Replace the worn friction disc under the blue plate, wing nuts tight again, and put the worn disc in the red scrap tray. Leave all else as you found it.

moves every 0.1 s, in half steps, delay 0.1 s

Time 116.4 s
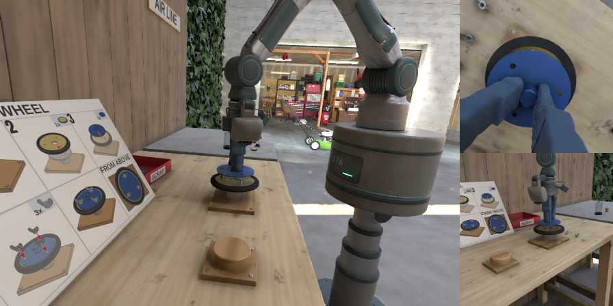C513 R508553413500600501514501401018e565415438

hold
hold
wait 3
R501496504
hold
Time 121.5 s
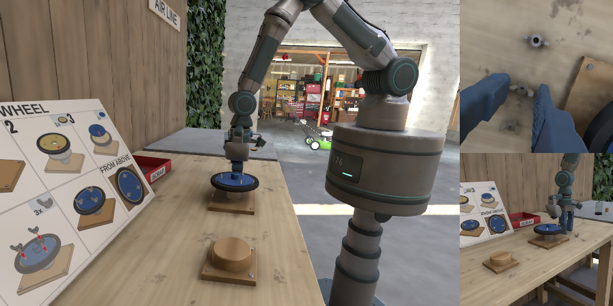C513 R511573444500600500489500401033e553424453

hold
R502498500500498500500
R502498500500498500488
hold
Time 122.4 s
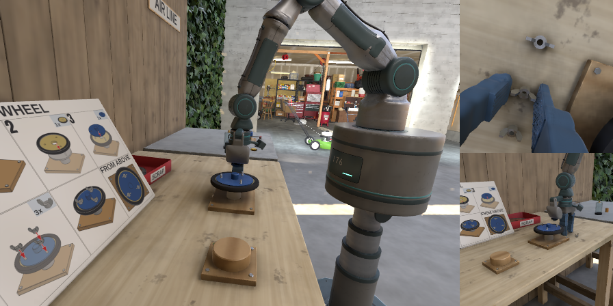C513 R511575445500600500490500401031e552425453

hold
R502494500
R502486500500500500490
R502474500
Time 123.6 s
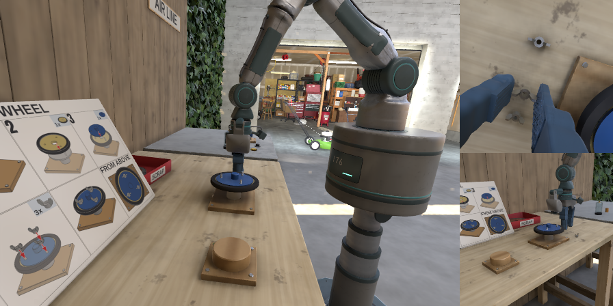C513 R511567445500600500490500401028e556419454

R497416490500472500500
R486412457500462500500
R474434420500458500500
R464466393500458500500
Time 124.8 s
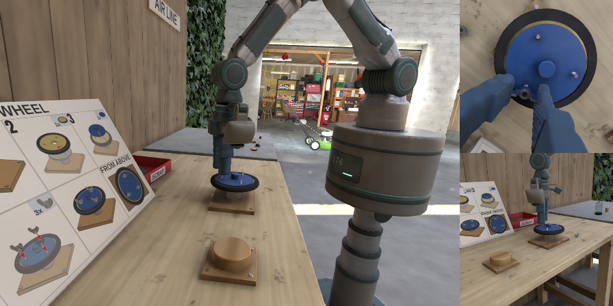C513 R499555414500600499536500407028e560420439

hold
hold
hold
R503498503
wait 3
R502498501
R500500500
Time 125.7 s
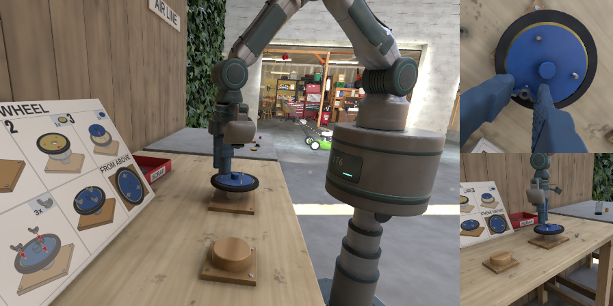C513 R500555414500600499536500407028e560420439

R500504500
R502506501
R504504501
hold
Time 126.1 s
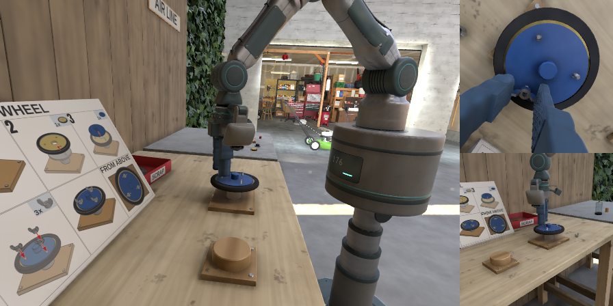C513 R499556414500600499536500407028e559421439

R502498501
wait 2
R502500501
R502504501501500498510
hold
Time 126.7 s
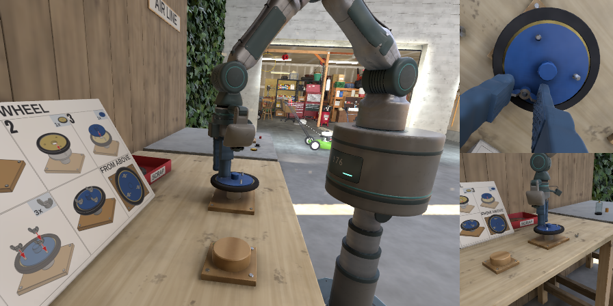C513 R500557414500600499536500407028e559421439

hold
R501498503
R501496503
R502488501
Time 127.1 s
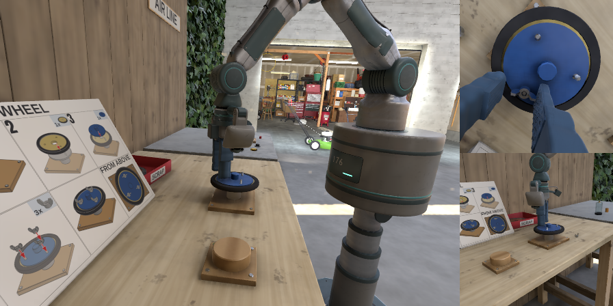C513 R500557413501600500536500407038e559422438

R503474497499500502512
R503456497
R503448508500502500490
R497464546501512498500
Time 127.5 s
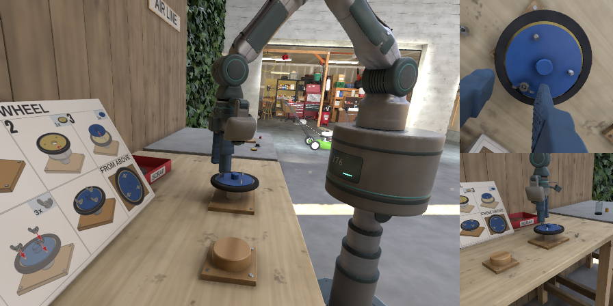C513 R500551413500600499536500407050e561419439

R490486586500524500500
R486500614500532500500
R486506621500536500500
R488536606500538500500
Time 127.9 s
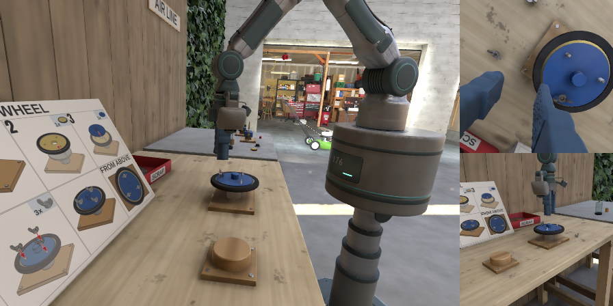C513 R497548431500600499518499402040e561415448

R494568580502536500500
R497588544502532500500
R500584514502526500500
R502552500502516502500
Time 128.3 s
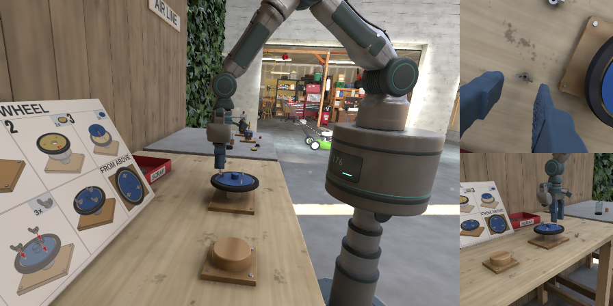C513 R496563446501600499493499400040e554421456

R504516498
hold
R502496500
hold
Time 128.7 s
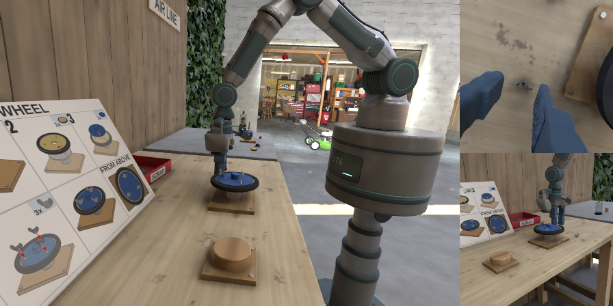C513 R496568446500600500488500401040e551426455

hold
hold
R502498498
hold
hold
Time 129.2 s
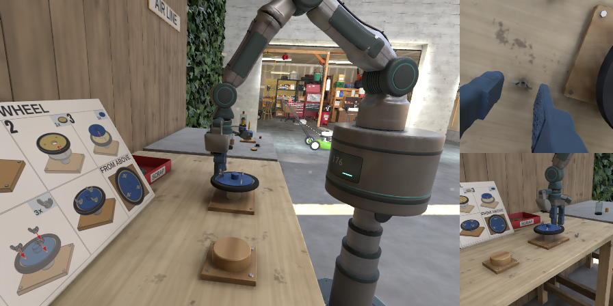C513 R496568446500600500488500401040e551426455

hold
R502516504498502500497
R503534506498502500493
R503534508
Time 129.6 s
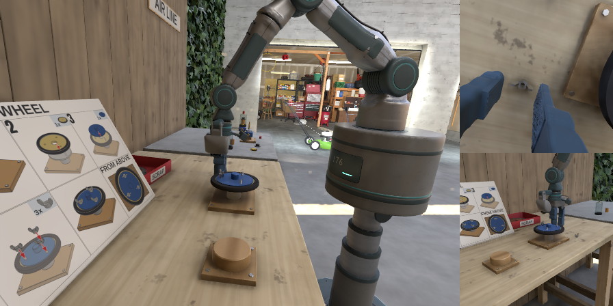C513 R496570446500600499487499401038e550427455

R505520505
R504508503
hold
hold
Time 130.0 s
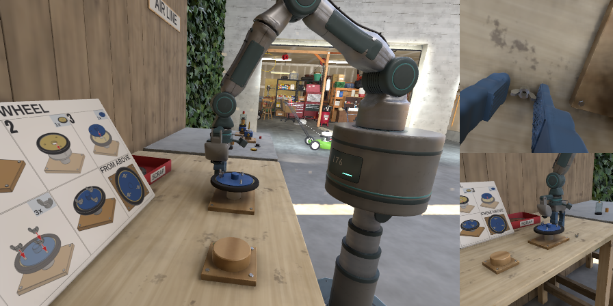C513 R496575447500600499487499401033e548430456

R502496500500500500488
hold
hold
hold
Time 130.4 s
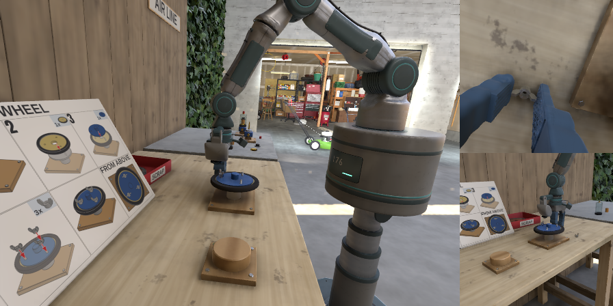C513 R496575447500600499487499401028e548430456

hold
R502486500
R502474500500500500490
R502462502
R502458502
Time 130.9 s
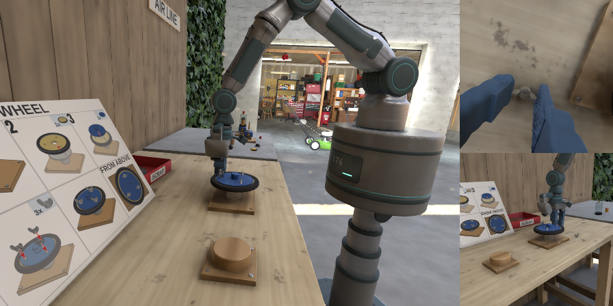C513 R496571447500600499487499401028e549429456

R502470500
hold
hold
hold
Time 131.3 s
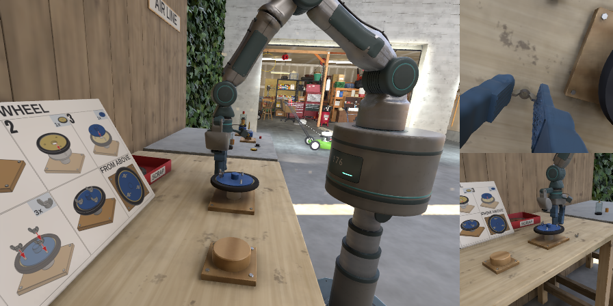C513 R496567447500600499487499401028e551425456

hold
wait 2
R502454498500522500500
R505414491500544500500
R515408461502556500500
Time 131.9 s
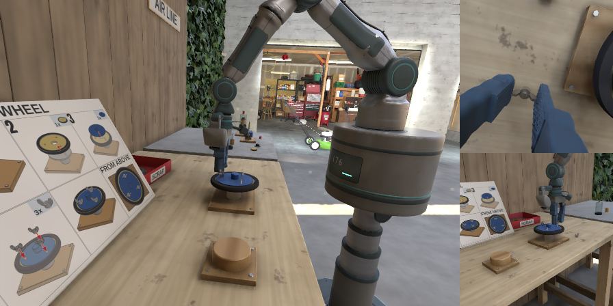C513 R496561447500600499477499403028e553423457

R527434426502558499500
R530466399502558499500
R536488390500558500500
R538498386500560500500
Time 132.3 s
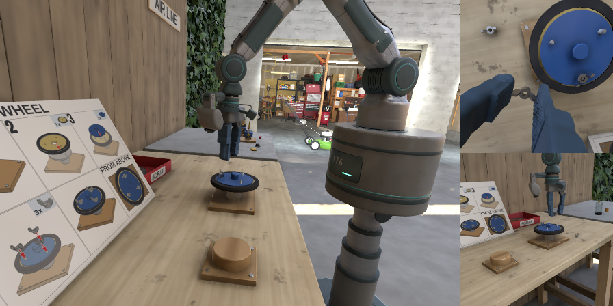C513 R500550433500600501443500418028e561414450

R537500389498556501500
R532510404497536500500
R527520425
R516520458498504499500
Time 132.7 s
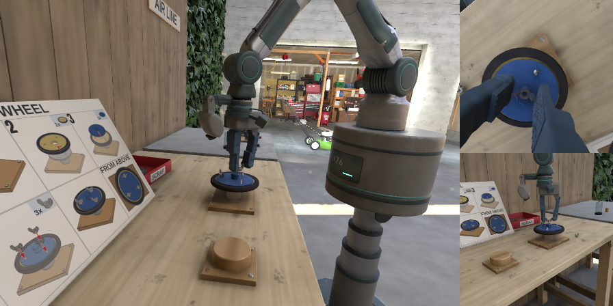C513 R507551410500600501417500444028e565416437

R506514487
hold
hold
hold
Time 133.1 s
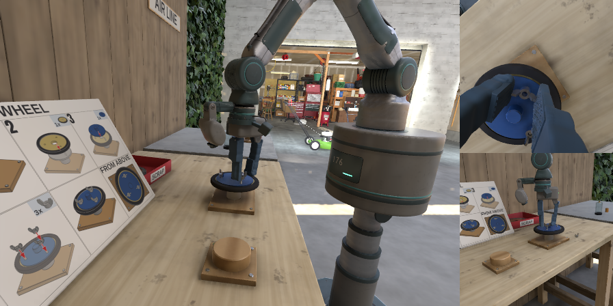C513 R509555405500600501416501446028e565418433

R502498501
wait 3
R502496504
hold
hold
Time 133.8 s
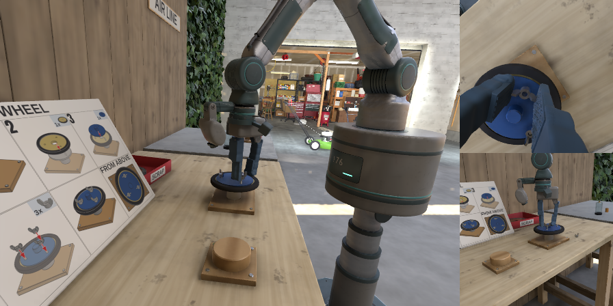C513 R509555405500600501416501446028e565418433

hold
R499500502499498502500
R499502502
R499504502
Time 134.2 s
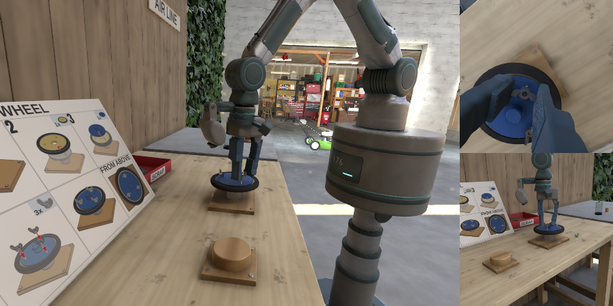C513 R509555405500600500416500445028e565418434

R499506502
hold
hold
hold
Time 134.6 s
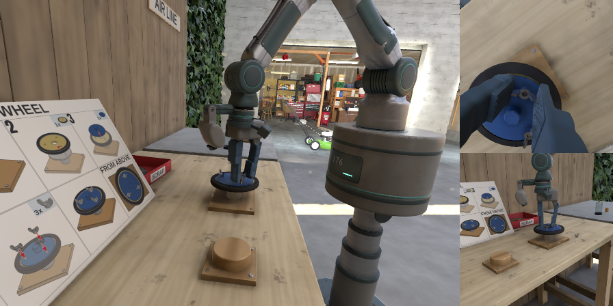C513 R508556405500600500416500445028e564419433

R503502502
R503506502498500499510
hold
hold
hold
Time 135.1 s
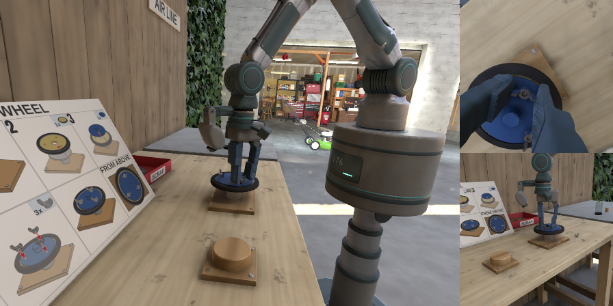C513 R508557405500600500416500445028e563420433

R503496502
R500486500
R498474499500500500512
R500456500
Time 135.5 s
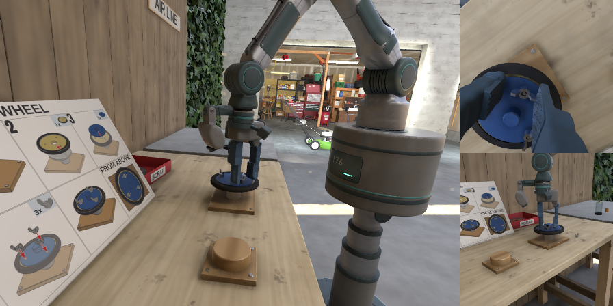C513 R508556405500600500416500445038e564419433

R503448507500498500490
R518464538500482500500
R533486573500466500500
R544498598500454500500
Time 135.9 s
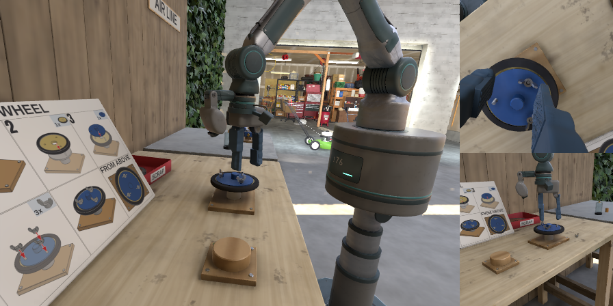C513 R509548407500600500419500441050e567413437

R548498606500450500500
R552502606500450500500
R551510603502450499500
R540542584502448499500
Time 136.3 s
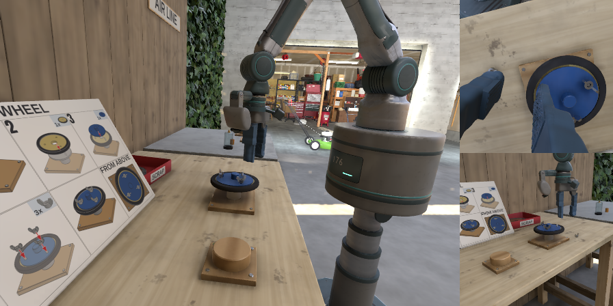C513 R519548429499600498445498417040e571405448

R529574559502448499500
R515590531502454499500
R505580509502464501500
R502546500502478502500
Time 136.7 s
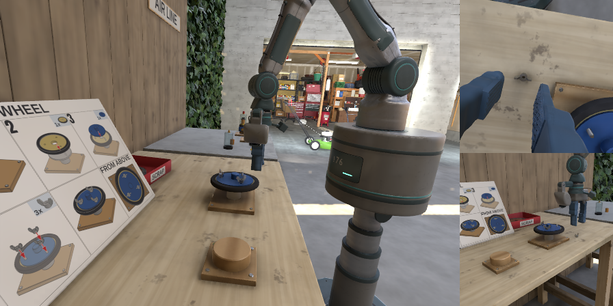C513 R526562442500600499479499402040e564411452

R504512499
hold
hold
R502518502500500500497
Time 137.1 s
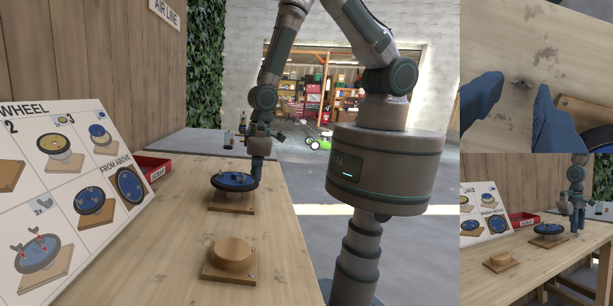C513 R526568442500600500489500401040e560415451

R502536504500500500493
R503534508
R503520508
R503508506
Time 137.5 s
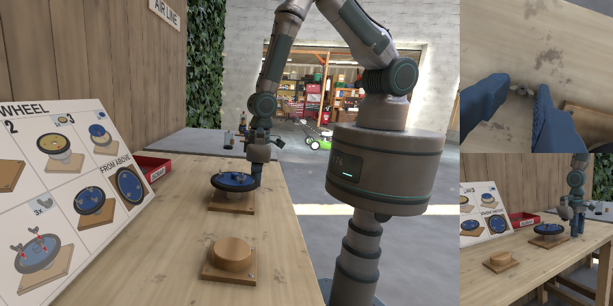C513 R526574443500600500489500401033e557419451

hold
hold
R502498500500500500488
hold
hold
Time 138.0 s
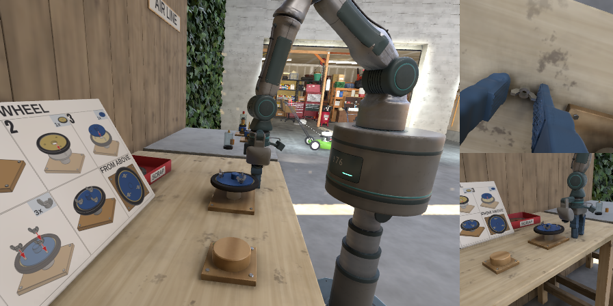C513 R526575443500600500489500401033e556420451

hold
R502496500
R502486500
R502474502500500500490
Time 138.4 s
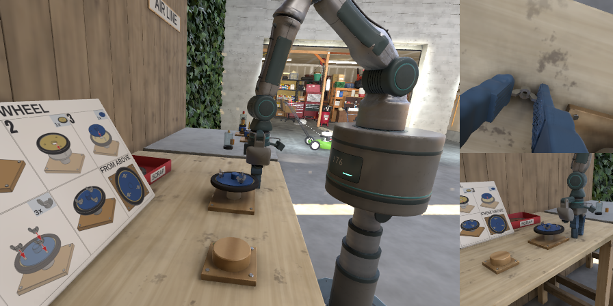C513 R526575443500600500489500401028e556420451

R502462502
R502458500
R502472500
hold
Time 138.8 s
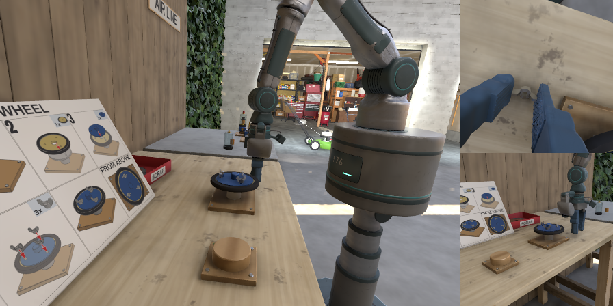C513 R526568443500600500488500401028e560415452

hold
hold
hold
R502458500500480500500
